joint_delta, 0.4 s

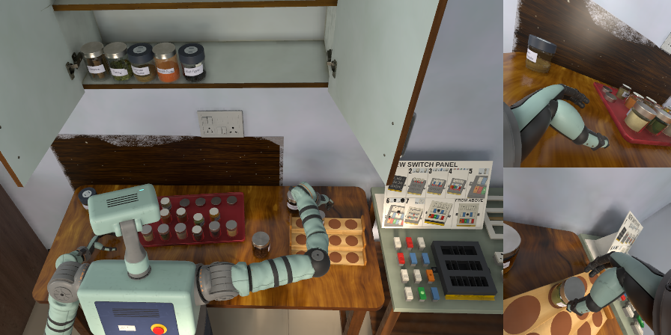R joints 31 86 -16 91 79 -94 103, 518 -581 874, 0 0 -100, 50 -87 0, 58, tips 13 4 104, 18 74 105, 3 75 105. L joints -4 21 17 108 105 -58 25, 440 281 751, 25 -91 -34, -96 -27 0, 66, tips 13 0 104, 18 -78 105, 4 -79 105. Torso joints 165. Base. Camera -555 -401 2267, 68 6 -73, 4 -100 -4

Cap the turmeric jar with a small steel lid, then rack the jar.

R508511504501519486499501t500499500i500500500m500500500 L500500500500500500500501t500500500i500500500m500500500 B500500500
